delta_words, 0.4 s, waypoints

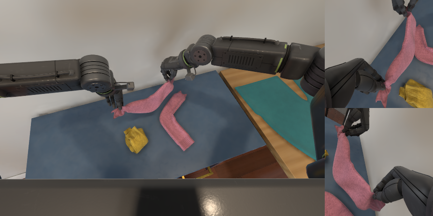R 21 478 411, -7 100 3, -91 -7 41, 0, tips 10 32 105, 14 42 105, 4 43 106, -11 38 102, -23 40 92. L -153 477 282, 4 93 -36, 10 -36 -93, 0, tips 12 -33 106, 17 -43 106, 4 -41 106, -11 -39 102, -23 -40 92. Base. Head 0 60. Camera 777, 0 87 50, 100 0 0

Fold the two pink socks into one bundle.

R right 0 tipaway 0t505522491i502488495m500494497r500501500l500500500 L right 0 tipaway 0t503476490i500512495m500507497l501499500 B501498424
